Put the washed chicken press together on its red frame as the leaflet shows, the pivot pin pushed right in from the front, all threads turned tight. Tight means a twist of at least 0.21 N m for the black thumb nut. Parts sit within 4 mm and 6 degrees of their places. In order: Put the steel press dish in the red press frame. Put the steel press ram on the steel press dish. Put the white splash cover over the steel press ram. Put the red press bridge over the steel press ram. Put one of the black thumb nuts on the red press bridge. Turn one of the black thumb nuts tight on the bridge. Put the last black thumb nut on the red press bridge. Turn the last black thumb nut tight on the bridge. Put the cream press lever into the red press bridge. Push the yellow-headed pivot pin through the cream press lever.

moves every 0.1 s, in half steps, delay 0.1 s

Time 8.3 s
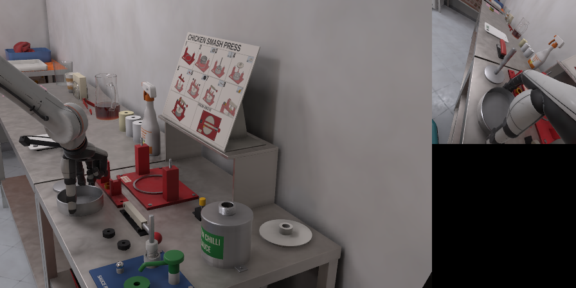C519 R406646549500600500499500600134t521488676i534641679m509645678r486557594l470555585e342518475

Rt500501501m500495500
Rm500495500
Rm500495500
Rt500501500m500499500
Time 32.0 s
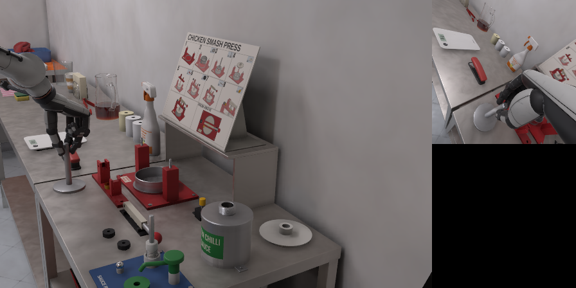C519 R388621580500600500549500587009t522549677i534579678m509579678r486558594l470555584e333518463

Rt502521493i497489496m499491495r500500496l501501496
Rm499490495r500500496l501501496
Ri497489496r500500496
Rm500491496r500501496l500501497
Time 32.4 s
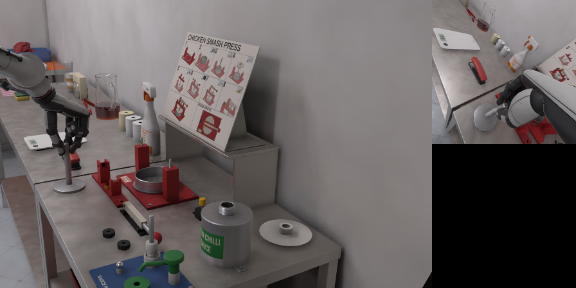C519 R388621580500600500549500587006t521550676i533578678m508578677r486557588l470557579e333518463

Rr499501496l500501497
hold
R502494499i498488495r499501496l500501497
R502480499
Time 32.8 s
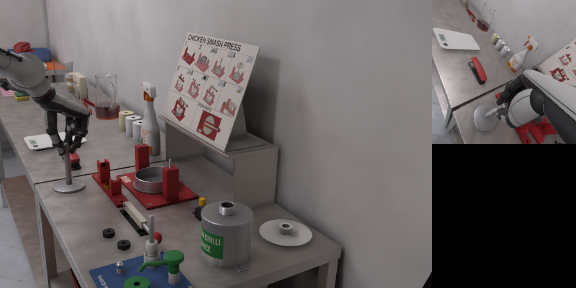C519 R388621580500600500549500587007t521550676i534578678m509578677r486558583l470558575e333518463

R502460499t502522492i497487495r500501497l500501498
R506432498t502525492i496486495m499489495r500502498
R514410497501504502500t503527490i496485494m499488494
R529400497501508502500t503528489i496484493m499487493r500502499
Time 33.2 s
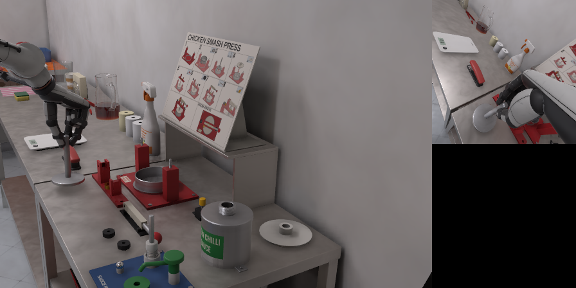C519 R389612580500600500549500587006t521551676i534578678m508578678r486560580l469559573e332518461

R545402495500510500500
R562416495500512500500
R577428498500516500500
R590444499497518499500
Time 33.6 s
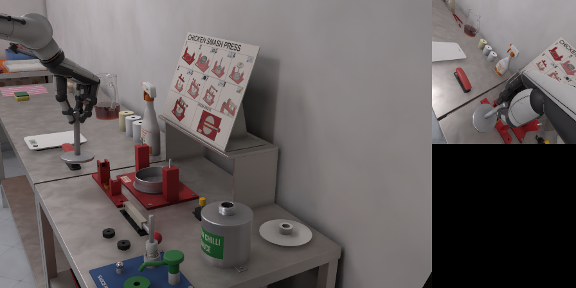C519 R400594579500600501557500582005t521552676i534578678m507577677r486561580l469559573e330518461

R599458500499520498500
R602474503499522498500
R601488505499520498500
R599500506501520497500
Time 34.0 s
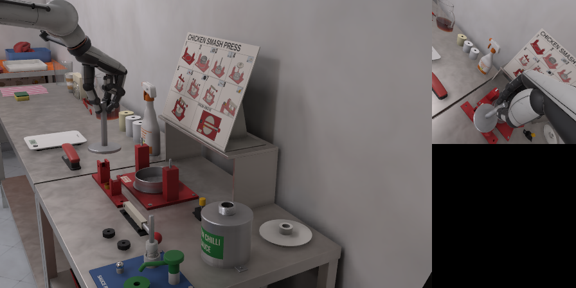C519 R422588579499600500569501573005t521552676i534578678m507577677r486561580l469559573e336517471

R600510508501520497500i496482493m501489495
R596522509501520497500
R592534509501520497500
R578548508500518496500
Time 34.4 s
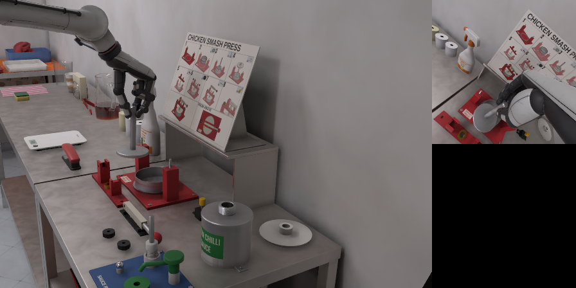C519 R443592582498600500579502562005t521552676i535577678m509578678r486561580l469559573e347519482

R563556507500516496500
R543560505501512497500
R525554503501508497500
R509540501501506497500
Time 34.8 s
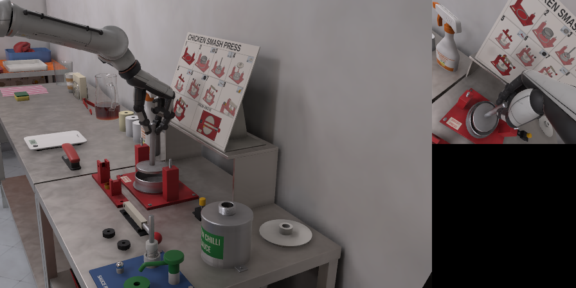C519 R456606583499600499584502553005t521552676i535577678m509578678r486561580l469559573e357522491

R500524500501504497500
R497508499
R497500499t504527489
hold
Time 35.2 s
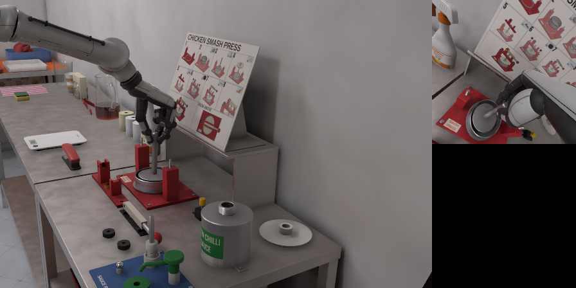C519 R457612584500600500586501551005t521552676i535577678m509578678r486561580l469559573e358523493

hold
R499492496
hold
hold
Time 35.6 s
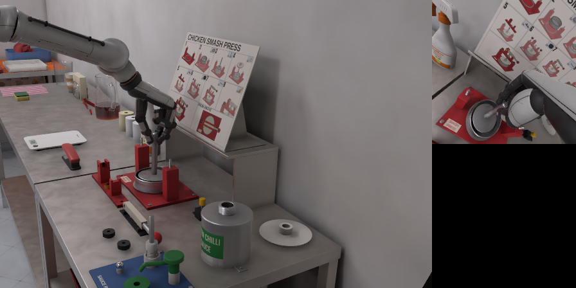C519 R456612583500600500586500551005t521551676i535577678m509578678r486561580l469559573e358522493

R499492498
Rt505527490i494482492
hold
hold
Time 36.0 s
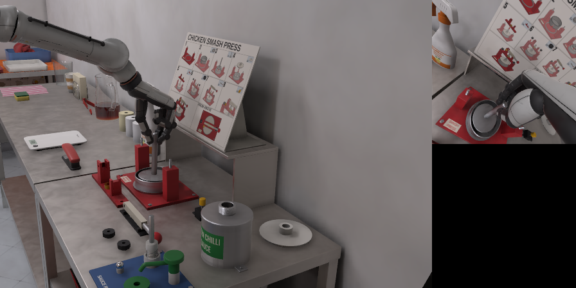C519 R456612584500600500586500551005t522551676i535578678m509578678r486561580l469559573e358523493

hold
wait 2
R497490497
hold
hold
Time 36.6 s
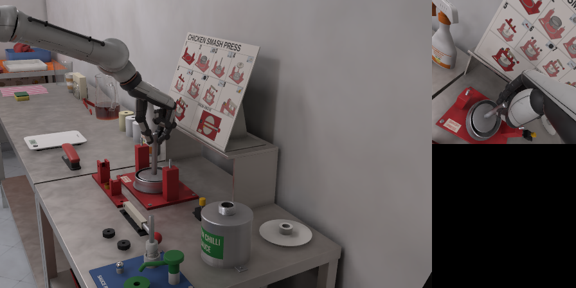C519 R456612584500600500586500551005t522551676i534578678m509577678r486561580l469559573e358522492

hold
R500502494500500496500
R496510491501500491500
R494512491502500493500
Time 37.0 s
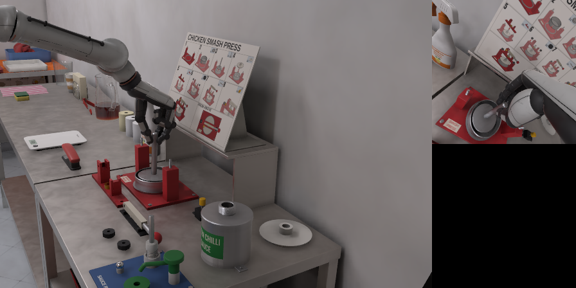C519 R456613583501600500586499551005t522551676i534578678m509577678r486561580l469559573e358522492

R496506495
R499506496
R499506498499500498500
hold
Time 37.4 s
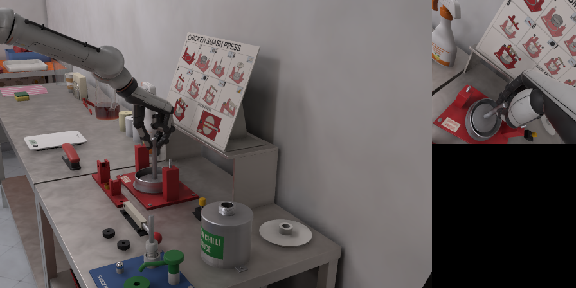C519 R456616583504600500586496552005t522551676i534578678m509577678r486561580l469559573e357522492

Ri495481492m499490496
hold
hold
R499498496t502514495i498490496m500495497
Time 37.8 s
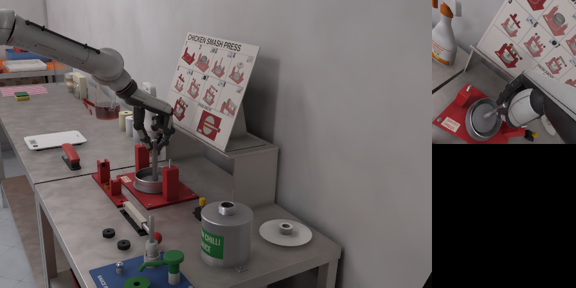C519 R456617583505600500586496552005t522551676i534578678m509577678r486561580l469559573e357522492

Rt501500500i501500500m501500500
Rt500499500i500501500m500501500
Rt500499500i499502500m500502500
Rt500499500i499502500m500503500
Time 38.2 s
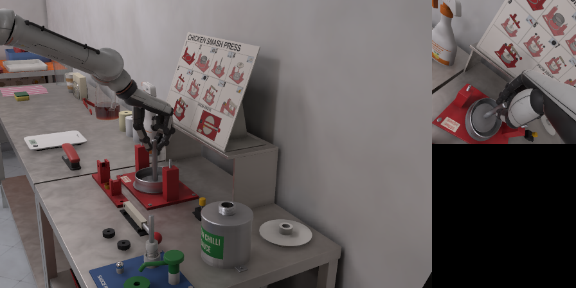C519 R456617583505600500586495552009t522549677i535579679m509578678r486561580l469559573e357522492

Rt500498500i499502500m500503500
Rt499492500i500512500m500511500r500497504l501498503
Rt499488500i499516499m500515500r500495505l501497505
Rt500492500i500510499m500511500r500498508l501497508
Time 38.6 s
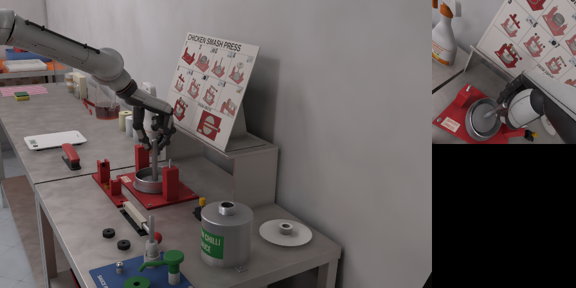C519 R456617583505600500586496552018t522545677i534585679m509584678r486560581l469559573e357522492

Rt500498500r500499505
Ri500499500r500499504l500500505
Rr500500503
Rr500500503l500500503
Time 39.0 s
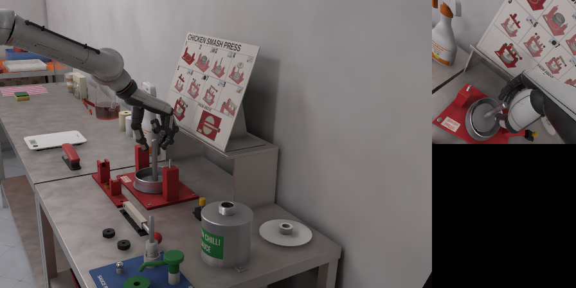C519 R456617583505600500586496552035t521538677i534595678m509594678r486557589l470556582e357522492

Rr500500503
Rr500500503
Rl501500500
Rl501500500
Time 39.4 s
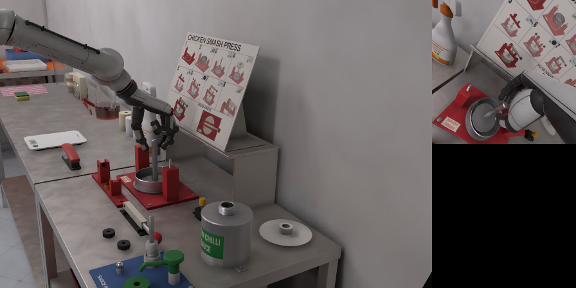C519 R456617582505600500586496552035t521539677i534594678m509594678r486556593l469556585e357522492

R499486498t500494500i500506500m500506500
R499468498t500491500i500509500m500509500
R502456495
R506458487500502500500
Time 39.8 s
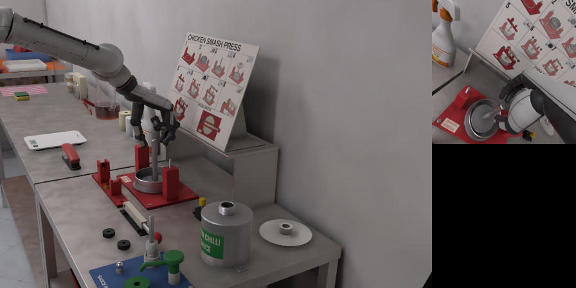C519 R456613583505600500586495552049t521532677i534601678m509602678r486557594l470556585e356522491

R514456471500504500500
R528452450501508502500
R541452434501510502500
R552456424501512502500
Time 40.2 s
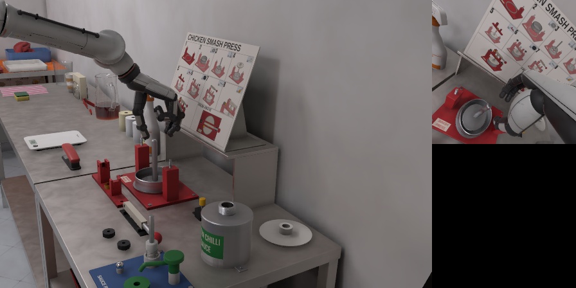C519 R461604575505600500588496548052t521530677i534603678m509603678r486557594l470556585e355521488

R557462420500514500500
R562470418498514501500
R567476420498514501500
R572486420498514501500
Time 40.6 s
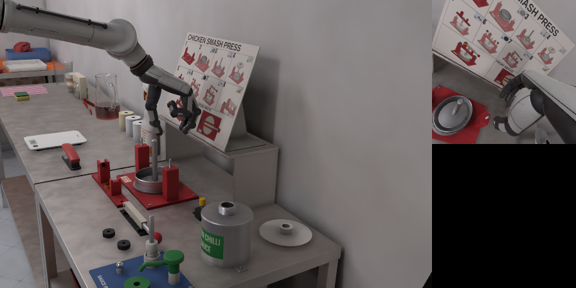C519 R474596557503600500592497538052t521530677i534603678m509603678r486557594l470556585e356520484

R573494424500514500500
R575500428500514500500
R580508430498514501500
R581518434498514501500
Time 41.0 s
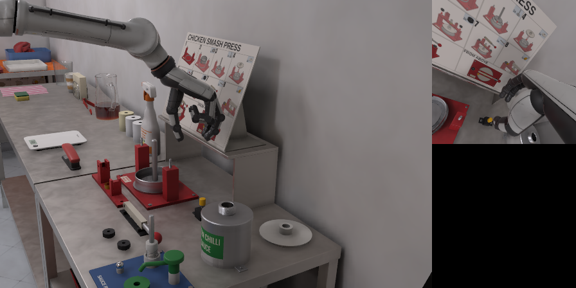C519 R490595541502600500596498529052t521530677i534603678m509603678r486557594l470556585e363522484

R582528440499514498500
R580534447499514498500
R583542450499514498500
R581548455499512498500
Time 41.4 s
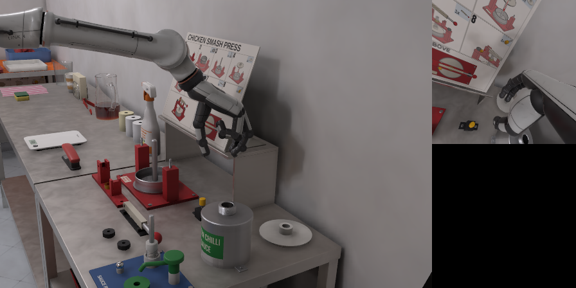C519 R508602528500600500598500519052t521530677i534603678m509603678r486557594l470556585e376528485

R581552460499512498500
R579558465501512497500
R578564469500510496500
R576568474499508496500
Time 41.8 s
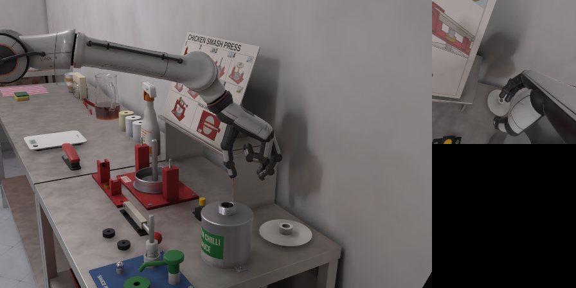C519 R526614519499600500599501510052t521530677i534603678m509603678r486557594l470556585e392538486

R574570480499508498500
R571572483501508497500
R561566487500508496500
R552556490500506496500
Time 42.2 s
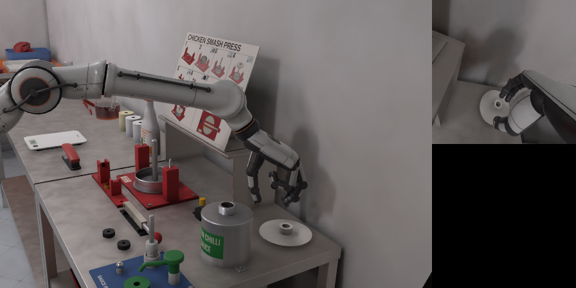C519 R542630514499600500600501504052t521530677i534603678m509603678r486557594l470556585e407554487

R542546497500504496500
R528530500
R515518500
R507508502
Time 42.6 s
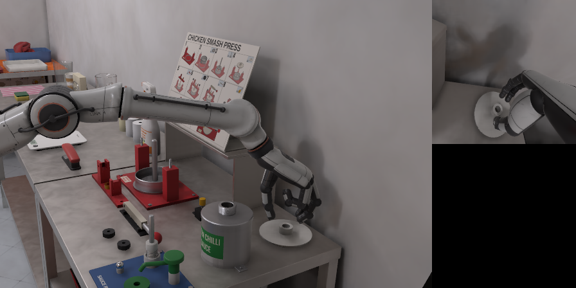C519 R550639513499600500600501502052t521530677i534603678m509603678r486557594l470556585e415567488

R501502502499502498500
hold
hold
hold
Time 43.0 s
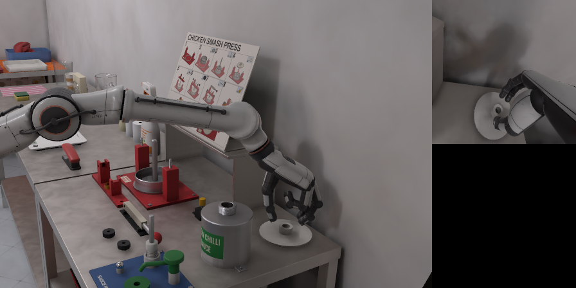C519 R551640513500600500600500501052t521530677i534603678m509603678r486557594l470556585e416568488

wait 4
R498498501
hold
R496498501
hold
hold
R495512498
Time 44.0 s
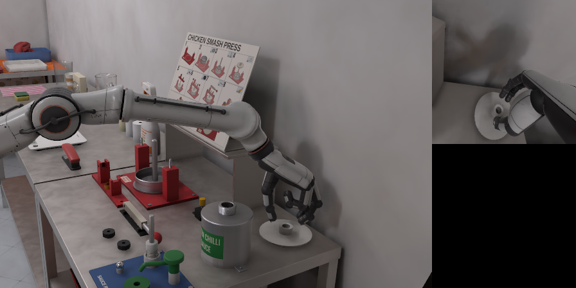C519 R551640514500600500600500501052t521530677i534603678m509603678r486557594l470556585e416568488

R494524496
R494526496
R497518499
R497508499
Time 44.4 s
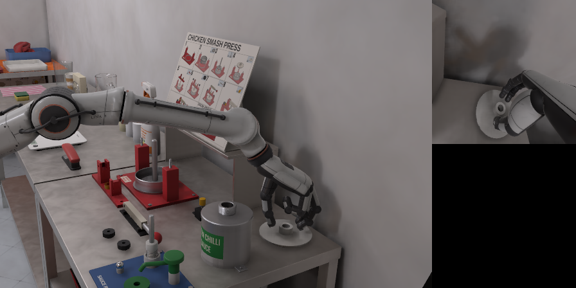C519 R550644513500600500600500501052t521530677i534603678m509603678r486557594l470556585e416568488

hold
hold
R498498501t500504500i500498500m500497500
Rt500506500i500495500m500495500
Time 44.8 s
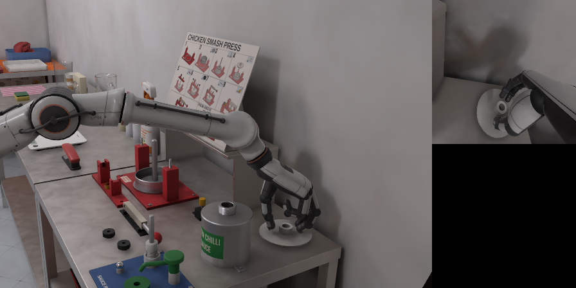C519 R550646513500600500600500501052t521530677i534603678m509603678r486557594l470556585e416568488

Rt500506500m500495500
Rt500505500i500495500m500495500
Rt500504500i500495500m500495500
Rt500504500i500495500m500495500
